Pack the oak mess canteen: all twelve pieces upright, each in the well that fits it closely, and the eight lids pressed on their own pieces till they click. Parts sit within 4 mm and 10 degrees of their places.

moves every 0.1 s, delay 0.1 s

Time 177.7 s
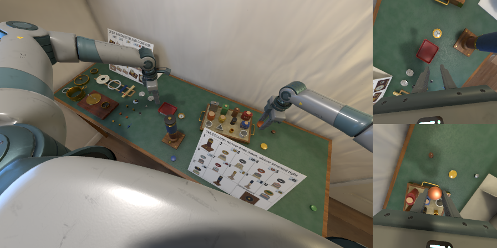C561 R604676350500600500481500402044e643587276 L459664383500600500518500402035e389561349

R432493526
R433494526
R433494526501500500500
R433495525
R433495525
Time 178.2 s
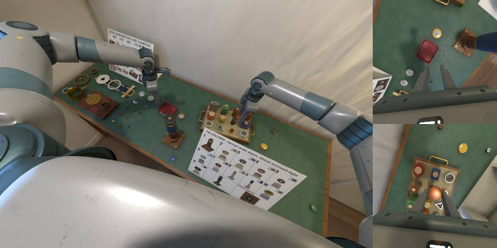C561 R577674361499600500481500402044e626590293 L459664383500600500518500402035e390561349

R434496525
R436497524
R443498522
R452500518
R468503512
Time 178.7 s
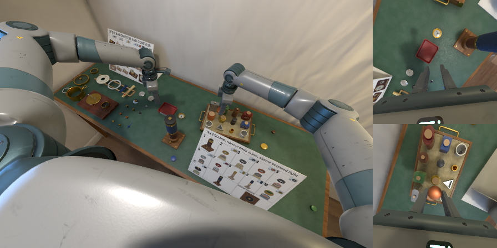C561 R550673372500600500481500402044e605591307 L460664383500600500518500402035e390561348

R483507506
R494507501
R499505499
hold
hold
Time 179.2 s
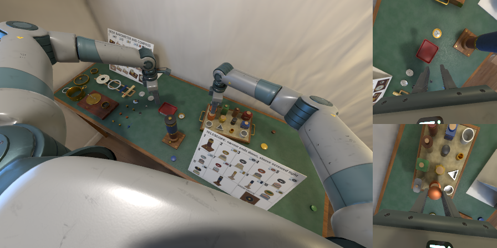C561 R542675375499600500481500402044e596592310 L460664383500600500518500402035e390561348

hold
hold
hold
hold
R502499498
hold
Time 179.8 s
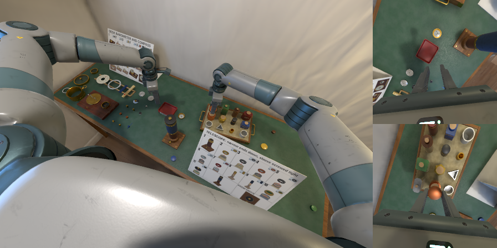C561 R541675375499600501481500402044e596592310 L460664383500600500518500402035e390561348

hold
hold
R502509499
R502519499
R502527498
R501526499
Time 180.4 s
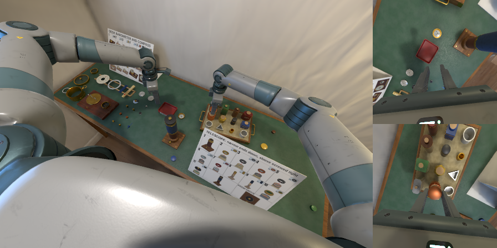C561 R542677375499600500481500402044e596594310 L460664383500600500518500402035e390561348

R501520499
R500514498
R500509498
R500507499
R501504499
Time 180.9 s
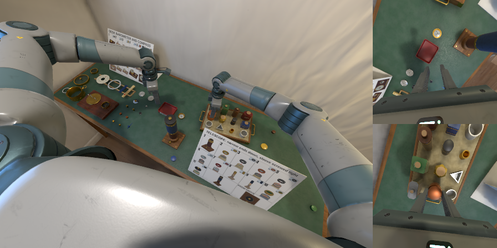C561 R542686375499600500481500402044e593597309 L460664383500600500518500402035e390561348

hold
hold
hold
R501502498
R501505498
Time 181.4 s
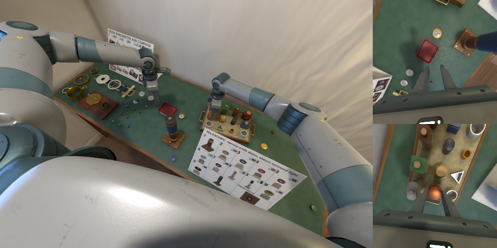C561 R542688375499600501481500402044e593598309 L460664383500600500518500402035e390561348

R500507498
R501508498
hold
hold
R501502498
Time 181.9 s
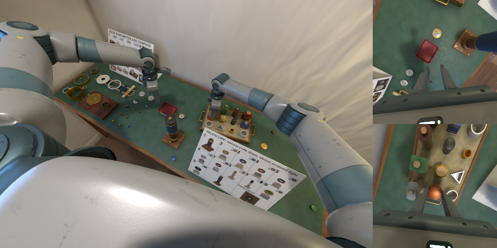C561 R542689376499600501481501402044e592599309 L460664383500600500518500402035e390561349

R501497498
R501493498
R501490498
R501490498
hold
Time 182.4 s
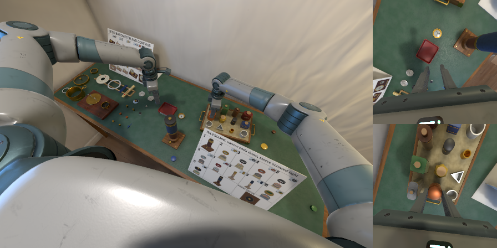C561 R542687375499600501481500402044e593598308 L460664383500600500518500402035e390561348

R501496498
hold
hold
R501502499
R501506498500500500510
R500506498500500499508
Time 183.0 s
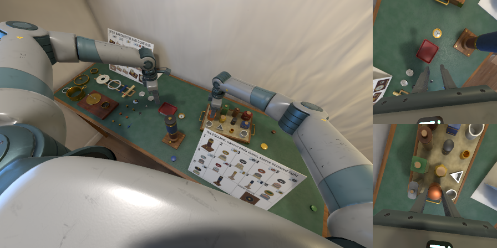C561 R542686375499600501481501402044e594597309 L460664383500600500518500402035e390561348

hold
R500501499
R501500499500500500500
hold
hold
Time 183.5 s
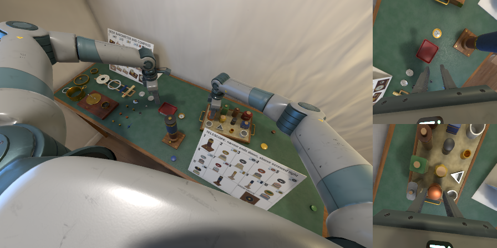C561 R542688375500600500481500402052e592598309 L460664383500600500518500402035e390561348

R501492498
R502485497
R507479493
R515478486
R529479476
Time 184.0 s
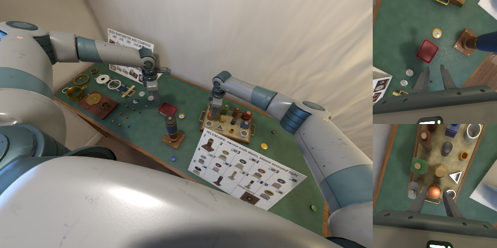C561 R543685374500600501481501402052e595597309 L460664383500600500518500402035e390561348

R542481465
R550482458
R553482454
R553483452
R553483451
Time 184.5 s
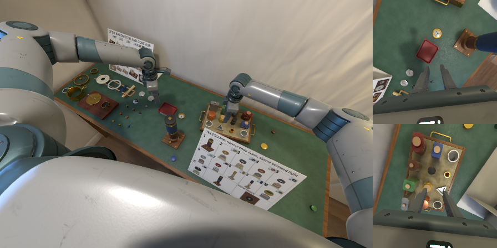C561 R560676360500600501481501402052e616593300 L460664383500600500518500402035e390561349

R552485451
R552485450
R552487449
R552487448499500500489
R551489448
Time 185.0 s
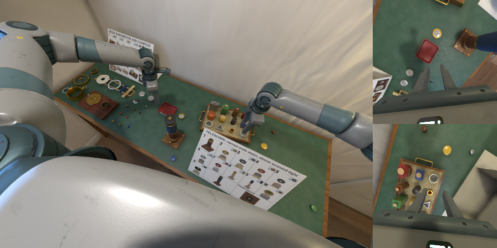C561 R582670340500600501481501402052e639588281 L459664383500600500518500402035e390561349

R550489448
R549490447
R549491446
R549492445
R548493445
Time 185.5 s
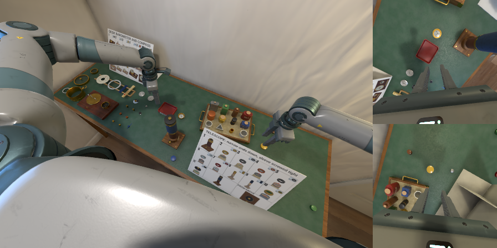C561 R603666319500600501481501402041e655582257 L459664383500600500518500402035e389561349

R547494445
R546496444
R545498444
R545499443
R544501443
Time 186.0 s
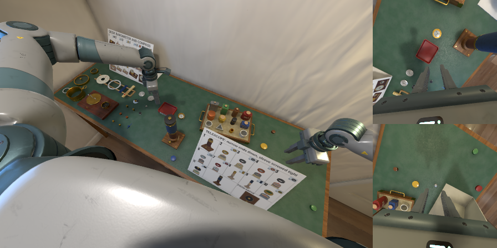C561 R622665297500600501481501402041e664574229 L459664383500600500518500402035e389561349

R544503442
R543506442
R542509442
R540514442
R539519443
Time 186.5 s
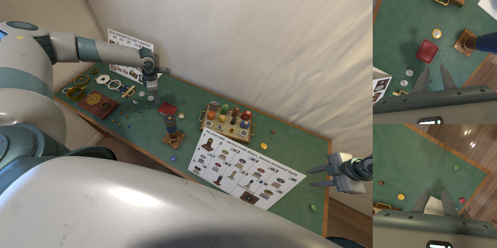C561 R640667274500600501481501402041e665563203 L459664384500600500518500402035e389561349

R537526444
R535533448
R529542454
R524549462500500500500
R516551473
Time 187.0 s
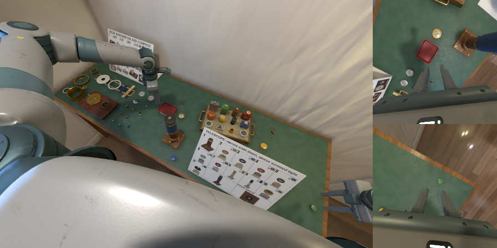C560 R655680253500600501481501402041e663556189 L459664384500600500518500402035e390561350

R509548484
R504537492
R501526496
R500514498
R499506499
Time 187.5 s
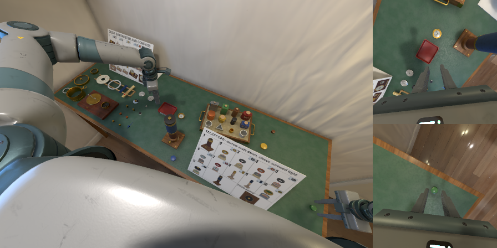C561 R658697247499600501481500402041e663563193 L459664384500600500518500402035e389561349

hold
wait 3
R499499500
R498499500
hold
R498499500
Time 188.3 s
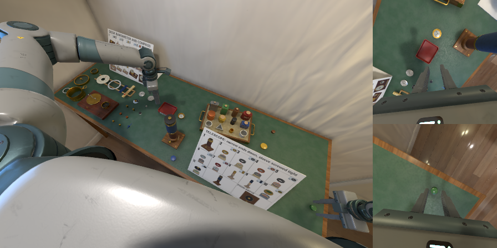C561 R658698247500600501481501402041e663564194 L459664384500600500518500402035e389561349

hold
hold
R499504501
R500509501e502505511
R500514501e502508514
R500515501e501510512
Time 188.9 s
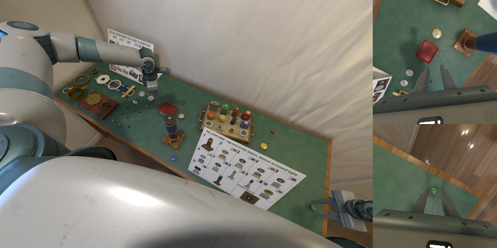C560 R658700247499600501481500402041e663565195 L459664384500600500518500402035e390561350

R499513500
R499509499
R499505499
hold
hold
